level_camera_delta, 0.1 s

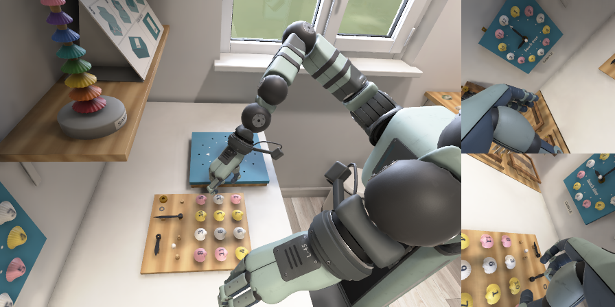R 18 511 427, 0 100 1, -76 1 -65, 29, tips 13 11 91, 13 68 91, 5 37 63, -8 34 55. L 65 338 124, 0 100 0, 98 0 19, 81, tips 13 10 103, 18 -89 104, 3 -89 105, -11 -90 102. Base. Camera 672, 4 67 74, 100 -7 0

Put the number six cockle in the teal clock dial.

R496541472499484500501t500500500i500501500m501500500r500500500 L500500500500500500500 B500500500
